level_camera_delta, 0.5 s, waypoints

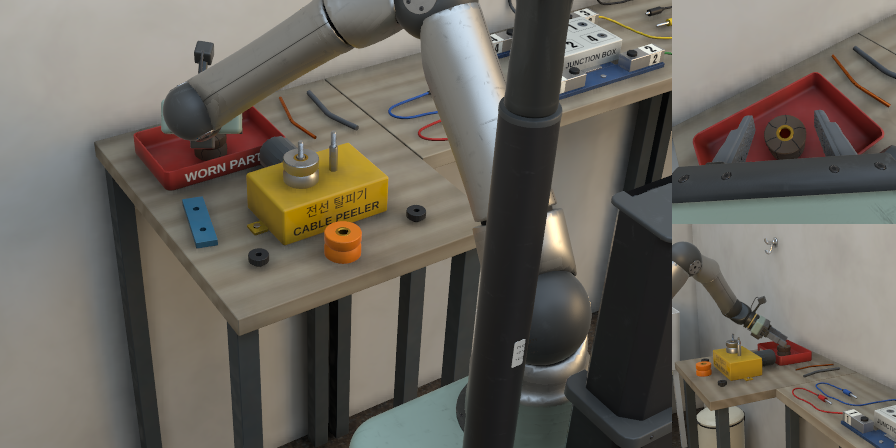R -183 850 1462, -1 55 83, 100 0 2, 66. Camera 911, 1 58 82, 100 -1 0

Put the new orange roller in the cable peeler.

R543418445495512500506
